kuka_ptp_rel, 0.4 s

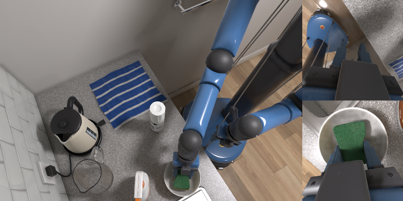R joints -38 41 48 7 -68 -19, 582 213 66, 21 31 -93, 83 -56 0, 51. L joints -3 -9 127 9 -109 50, 384 168 100, 13 -15 -98, 68 -71 20, 30. Torso joints 816. Camera 727 248 971, -19 -39 -90, -88 48 -2

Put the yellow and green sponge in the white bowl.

R: PTP_REL {A1 0.00, A2 -0.16, A3 -1.28, A4 0.08, A5 1.81, A6 -0.27}
R: GRIP(68.6)
